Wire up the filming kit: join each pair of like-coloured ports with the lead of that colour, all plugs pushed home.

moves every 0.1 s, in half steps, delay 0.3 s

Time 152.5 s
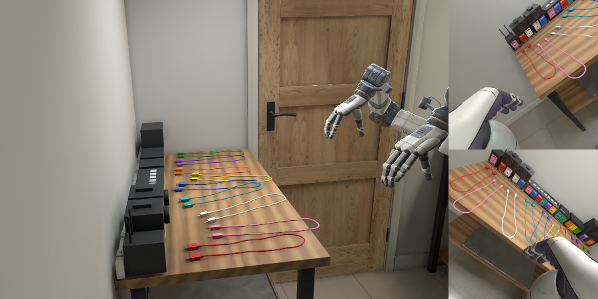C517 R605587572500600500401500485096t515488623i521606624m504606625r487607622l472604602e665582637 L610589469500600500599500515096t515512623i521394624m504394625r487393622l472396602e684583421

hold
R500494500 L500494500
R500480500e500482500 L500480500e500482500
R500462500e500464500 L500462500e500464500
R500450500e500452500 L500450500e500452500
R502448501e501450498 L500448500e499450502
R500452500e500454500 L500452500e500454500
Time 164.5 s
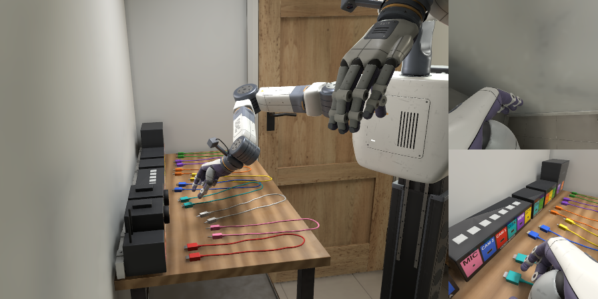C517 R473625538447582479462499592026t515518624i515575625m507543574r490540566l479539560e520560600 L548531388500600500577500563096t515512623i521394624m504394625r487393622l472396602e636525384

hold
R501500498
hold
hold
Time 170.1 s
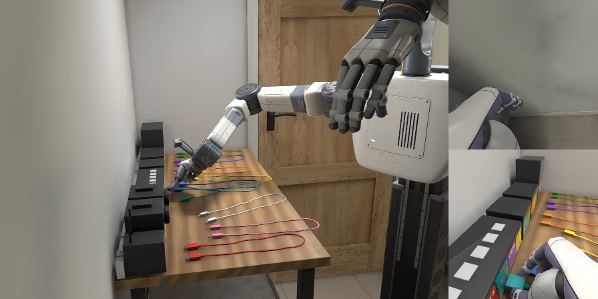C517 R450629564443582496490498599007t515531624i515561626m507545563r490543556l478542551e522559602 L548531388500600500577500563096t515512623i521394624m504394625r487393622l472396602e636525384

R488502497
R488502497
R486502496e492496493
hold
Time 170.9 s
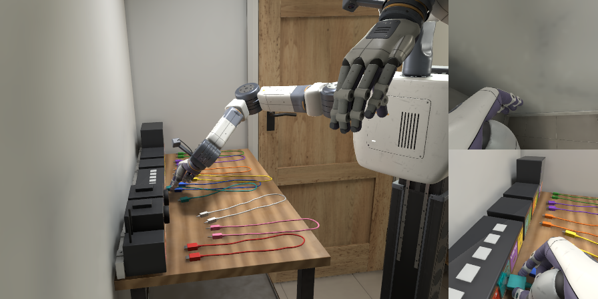C517 R449629564443582496490498600006t513532624i515562626m507545563r490543556l478542551e521559602 L548531388500600500577500563096t515512623i521394624m504394625r487393622l472396602e636525384

hold
R490502497
R494502499
R495502497
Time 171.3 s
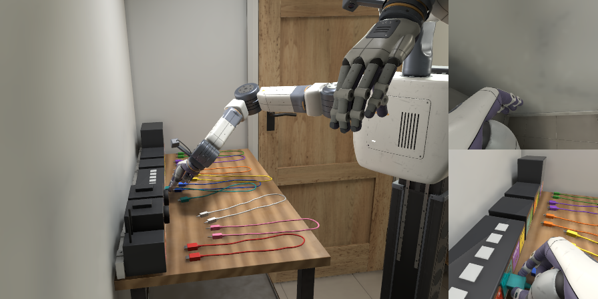C517 R448629564443582496490498600006t515532624i515561625m507545563r490543556l478542551e521559601 L548531388500600500577500563096t515512623i521394624m504394625r487393622l472396602e636525384

hold
hold
hold
R497502498t503515496i502485495
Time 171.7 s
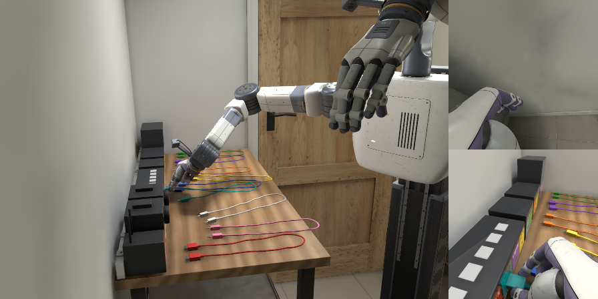C517 R448629564443582496490498600006t515532624i515561625m507545563r490543556l478542551e521559601 L548531388500600500577500563096t515512623i521394624m504394625r487393622l472396602e636525384

R499502497t499500500i500499500
Rt500498500i500502500
R501502498t500496500i500504500
R504502500t500490499i500509499m500500502r500499502l500499501
R509498501t500488500i500513499m500498506r501496504l501498505
R515490502t500491500i500510500m500499506r500499505l500499503
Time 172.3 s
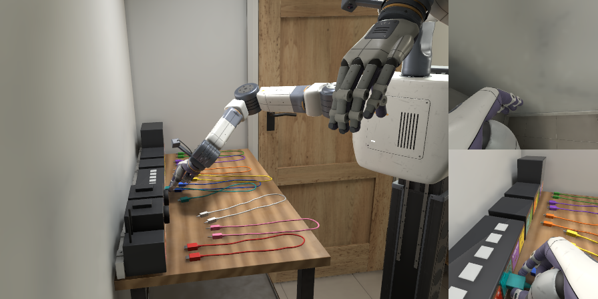C517 R448629563443582496490498599009t515530624i515564626m507545563r490543556l478542551e521559601 L548531388500600500577500563096t515512623i521394624m504394625r487393622l472396602e636525384

R521482503t500496500i500504500m499500506r500499503l501499505
R528468508m499500506r500501505l501499504
R532458512500502500500
R535460535i500499500l500499502
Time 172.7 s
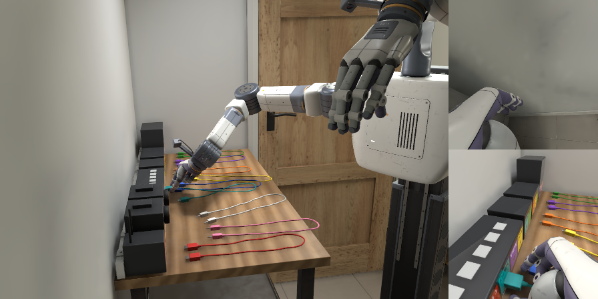C517 R450629563443582496490498599025t515519624i515576625m507544568r490540559l478540555e522559602 L547531388500600500577500563096t515512623i521394624m504394625r487393622l472396602e636525384

R534470560498504499500m500500501r500500502l500500501
R530492579498506499500m500500501l500500501
R524514580497506501500r500499501
R516532566r500499501
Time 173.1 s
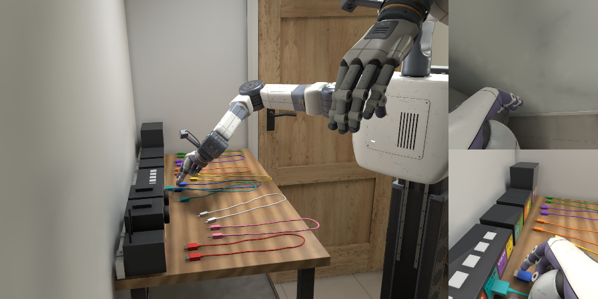C517 R456621567443582496491498600026t515519624i515576625m506544573r490541564l479539559e527556608 L548531387500600500577500563096t515512623i521394624m504394625r487393622l472396602e636525384

R510540548498502499500
R506536532
R506526520500502500500
R504514509
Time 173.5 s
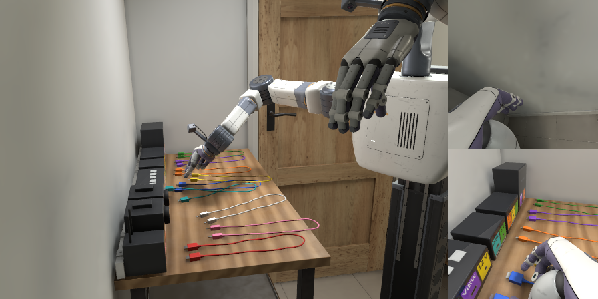C517 R461623582442582497494500600026t515519624i515575625m506543574r490540566l479539559e537553617 L548531388500600500577500563096t515512623i521394624m504394625r487393622l472396602e636525384

hold
hold
hold
R482516506t500504500i500496500
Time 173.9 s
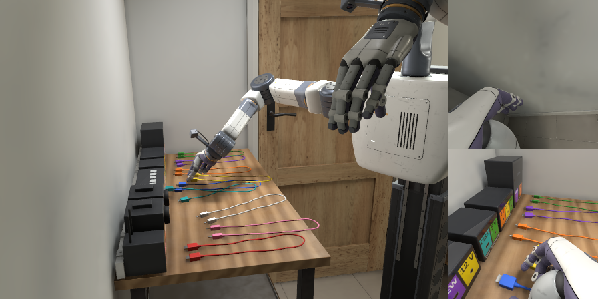C517 R463629587443582497495500600026t515519624i515575625m506543574r490540566l479539559e538552618 L548531388500600500577500563096t515512623i521394624m504394625r487393622l472396602e636525384

R468532511
R470538510t500504500i500495500
R484530504t500503500i500496500
R496518500t500503500i500495500
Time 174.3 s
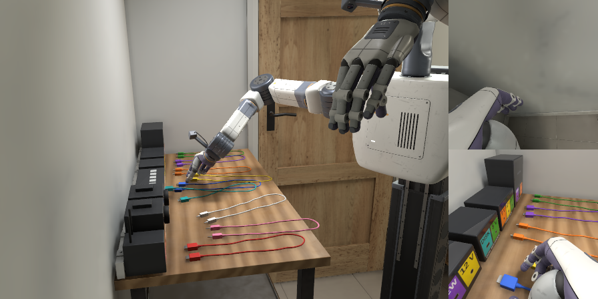C517 R460630587443582497495500600023t515520624i515574625m506543574r490540566l479539559e537553617 L548531388500600500577500563096t515512623i521394624m504394625r487393622l472396602e636525384

Rt500503500i500495500
R503504499t500503500i500495500
R500504500t500503500i500495500
Rt500503500i500495500
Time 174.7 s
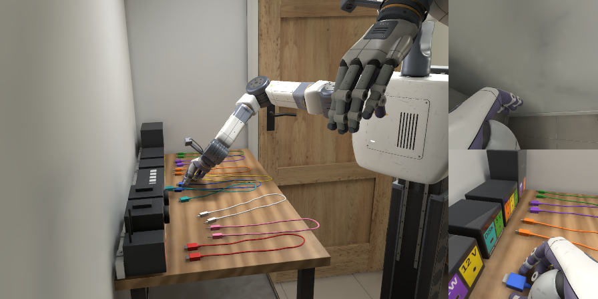C517 R457636588443582497495500600017t515524624i516569625m506543574r490540566l479539559e534554614 L547531388500600500577500563096t515512623i521394624m504394625r487393622l472396602e636525384

Rt499498500i500495500
Ri500494500
Ri500494500
Ri500493499
